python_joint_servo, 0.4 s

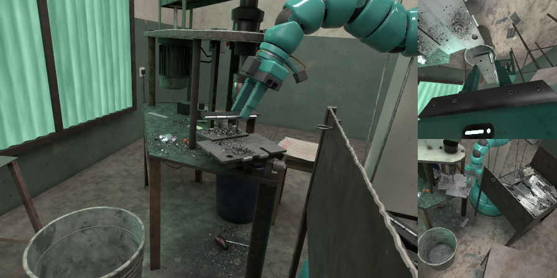R joints 91 -7 9 34 27 -30 -23, 176 -508 758, 24 -36 -90, 79 61 -3, 36. Torso joints 761. Camera 757 -403 898, -90 -28 -35, -32 95 7
arm.servo_j([1.596, -0.125, 0.152, 0.601, 0.468, -0.525, -0.407])
arm.gripper.move(0.036)
torso.move(0.761)

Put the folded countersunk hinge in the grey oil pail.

arm.servo_j([1.369, -0.023, 0.119, 0.561, 0.421, -0.600, -0.348])
arm.gripper.move(0.020)
